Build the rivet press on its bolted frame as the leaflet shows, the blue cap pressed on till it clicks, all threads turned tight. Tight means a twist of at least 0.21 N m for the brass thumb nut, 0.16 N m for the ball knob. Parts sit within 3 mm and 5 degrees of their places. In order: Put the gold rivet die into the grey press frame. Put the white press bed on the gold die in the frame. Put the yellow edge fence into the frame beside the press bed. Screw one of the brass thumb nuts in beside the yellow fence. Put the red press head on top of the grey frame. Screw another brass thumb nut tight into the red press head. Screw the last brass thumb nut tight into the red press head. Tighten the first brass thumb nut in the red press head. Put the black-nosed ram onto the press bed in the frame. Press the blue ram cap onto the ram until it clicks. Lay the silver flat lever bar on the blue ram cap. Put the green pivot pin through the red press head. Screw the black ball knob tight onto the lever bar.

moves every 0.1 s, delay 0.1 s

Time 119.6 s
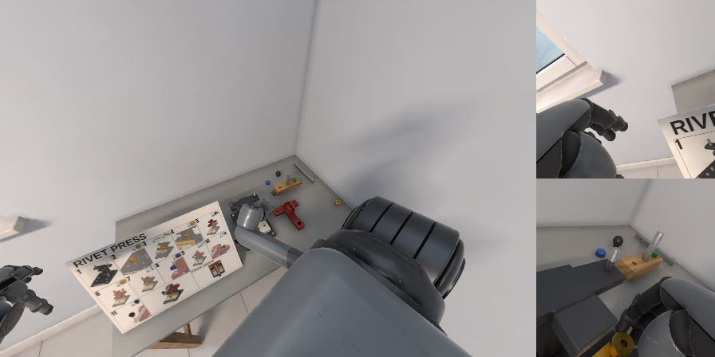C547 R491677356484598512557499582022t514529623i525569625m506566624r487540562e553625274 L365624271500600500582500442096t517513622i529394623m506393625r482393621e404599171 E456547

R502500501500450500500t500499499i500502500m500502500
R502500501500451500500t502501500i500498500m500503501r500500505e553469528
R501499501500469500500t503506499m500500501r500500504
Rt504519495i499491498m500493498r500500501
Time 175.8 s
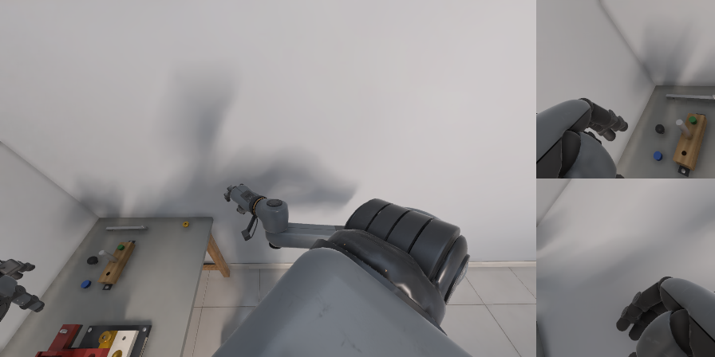C547 R470637343466588534438452562036t517520623i526573625m506573624r487540566e587602292 L365618272500600500582500442096t517513622i529394623m506393625r482393621e402597171 E456547

R498500499
L499500498
hold
hold
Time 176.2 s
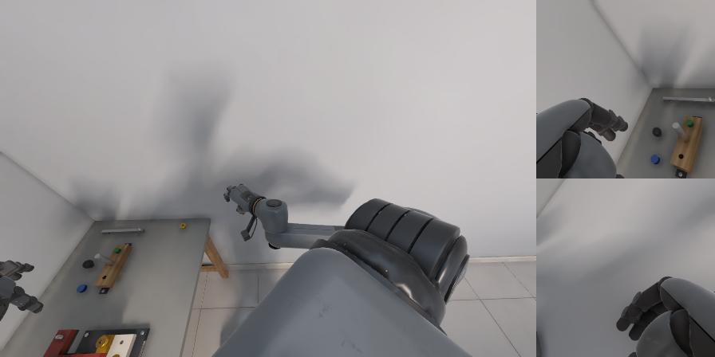C547 R470637343466588534438452562036t517520623i526573625m506573624r487540566e588602291 L365618271500600500582500442096t517513622i529394623m506393625r482393621e402597172 E456547

hold
E504500
E519502
E544504
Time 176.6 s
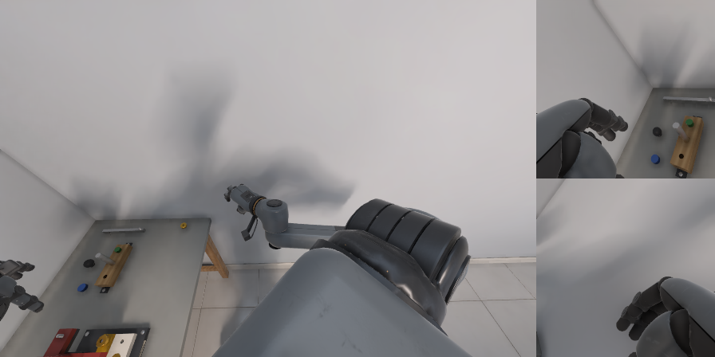C547 R471637343466588534439452563036t517520623i526573625m506573624r487540566e588602290 L365618272500600500581500441096t517513622i529394623m506393625r482393621e401597173 E456547

E575507
E605509
E630511
E649513
